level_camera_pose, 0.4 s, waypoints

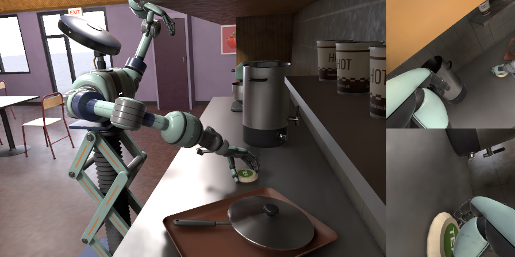R 182 518 976, 40 82 -41, 75 -4 66, 86, tips 14 -9 123, 19 95 125, 4 90 125, -12 87 122. L -153 -27 1343, 0 100 0, -98 0 20, 96, tips 15 12 123, 21 -106 124, 4 -106 125, -13 -107 122. Camera 1431, -2 31 95, 100 5 0
R545629494540582459575496566086t500500500i500500500m500500500r500500500 L462493586500600500402500520096t500500500i500500500m500500500r500500500

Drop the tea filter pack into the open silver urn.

R545628494539582459576497565070t501508502i501495501m500499500r500499500
